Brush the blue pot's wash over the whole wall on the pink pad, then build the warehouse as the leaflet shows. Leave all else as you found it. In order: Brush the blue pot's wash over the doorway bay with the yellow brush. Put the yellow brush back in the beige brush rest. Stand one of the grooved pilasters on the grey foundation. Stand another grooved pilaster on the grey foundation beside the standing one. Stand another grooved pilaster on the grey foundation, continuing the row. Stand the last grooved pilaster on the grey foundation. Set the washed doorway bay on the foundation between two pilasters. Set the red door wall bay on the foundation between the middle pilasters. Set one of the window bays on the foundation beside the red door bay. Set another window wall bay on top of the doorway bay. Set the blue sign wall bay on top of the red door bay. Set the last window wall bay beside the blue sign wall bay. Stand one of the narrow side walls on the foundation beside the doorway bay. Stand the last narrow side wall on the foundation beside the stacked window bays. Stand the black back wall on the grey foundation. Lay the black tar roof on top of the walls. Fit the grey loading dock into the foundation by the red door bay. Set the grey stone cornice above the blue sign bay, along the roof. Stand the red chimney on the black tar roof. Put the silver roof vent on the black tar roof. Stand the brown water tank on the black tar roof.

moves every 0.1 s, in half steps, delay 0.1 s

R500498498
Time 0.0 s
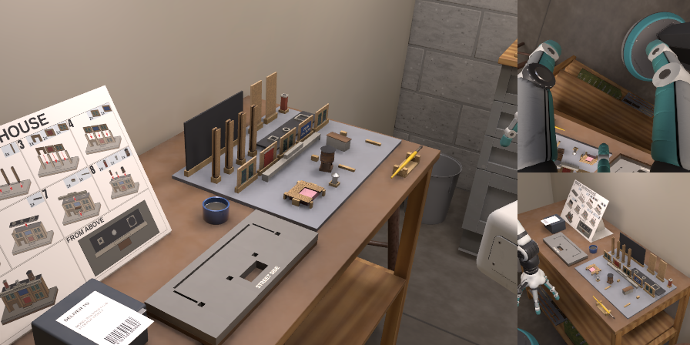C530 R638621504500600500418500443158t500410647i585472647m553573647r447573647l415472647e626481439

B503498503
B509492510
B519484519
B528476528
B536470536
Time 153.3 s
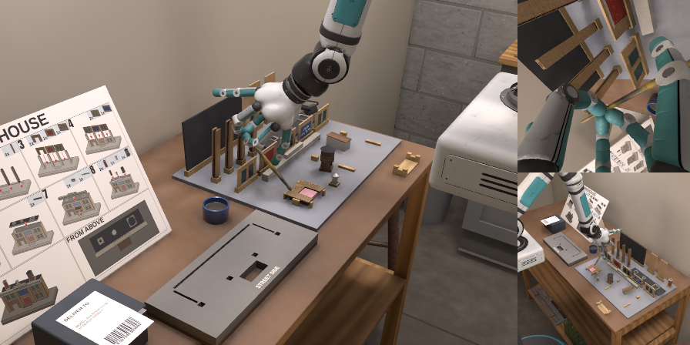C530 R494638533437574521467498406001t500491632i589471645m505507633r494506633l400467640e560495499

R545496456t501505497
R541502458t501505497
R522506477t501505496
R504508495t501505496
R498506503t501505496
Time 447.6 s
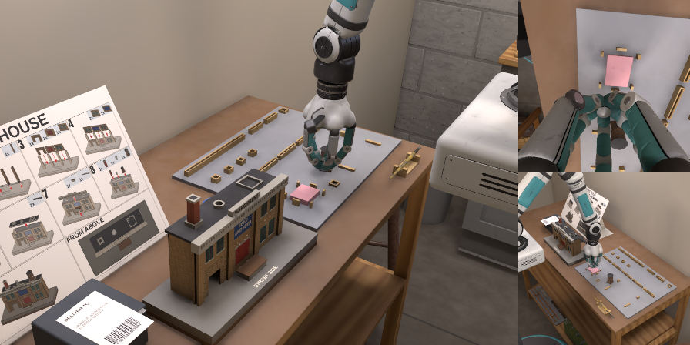C530 R532645524500600497480502598006t500489646i510497646m506509646r493509646l489497647e565490497

R443444426492470501500
R443446426490470500500
R441448425489468502500
R441450425489468502500
R440454423490466503500
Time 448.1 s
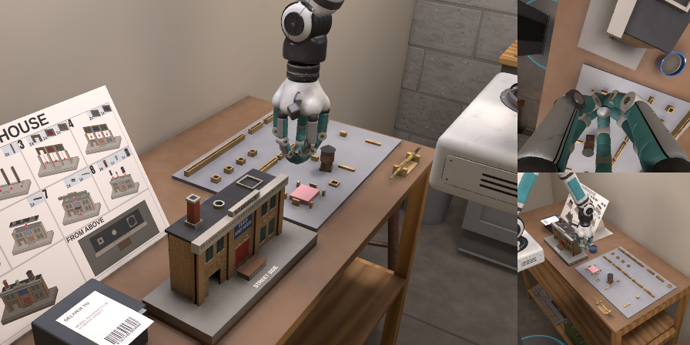C530 R516631503501599490453510588006t500489646i510497646m506509646r493509646l489497647e565484483

R441458422490466503500
R440462419489466502500
R439468418489466502500
R437478417489468502500
R437490417490470503500
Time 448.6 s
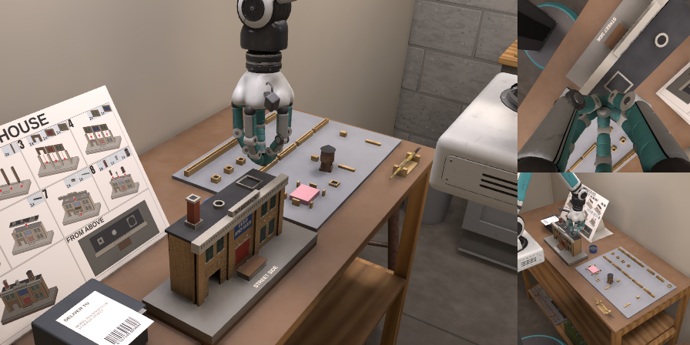C530 R498622480504598482428516568006t500489646i510497646m506509646r493509646l489497647e560484473

R440504416492472501500
R445514423492478501500
R458520439496488502500
R474520458499496502500
R488510479
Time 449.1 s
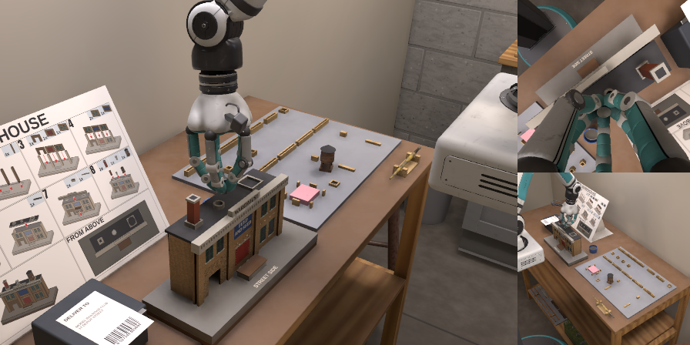C530 R485626462507597479418518554006t500489646i510497646m506509646r493509646l489497647e550491467

Rl521506486
R503498502
hold
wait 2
R503498502
hold
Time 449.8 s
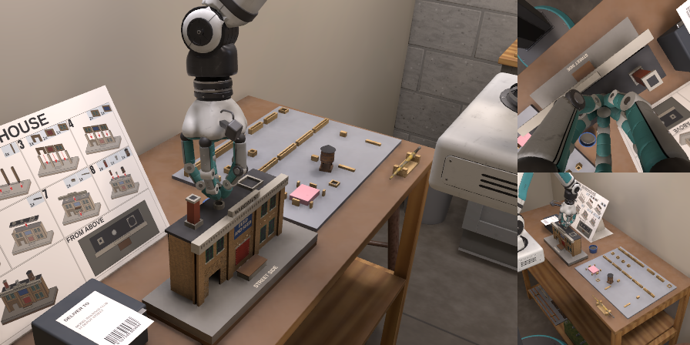C530 R484627461507597478418518554006t500489646i510497646m506509646r493509646l490496647e550491466

hold
R504498501
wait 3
R502500501
R502504501
R504504501
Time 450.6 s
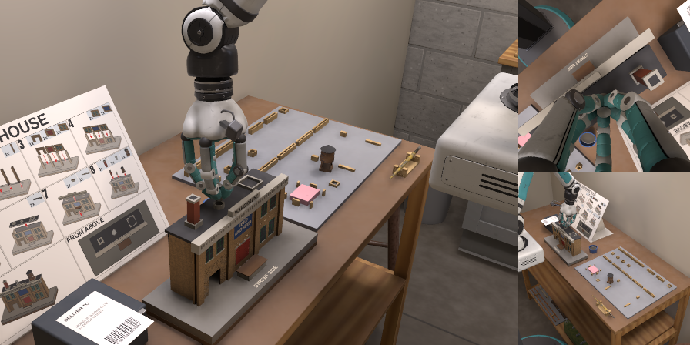C530 R484627461507597478418518554006t500489646i510497646m506509646r493509646l490496647e549492467

R504504501
hold
R502502501
R502500504
R502500504503500502500
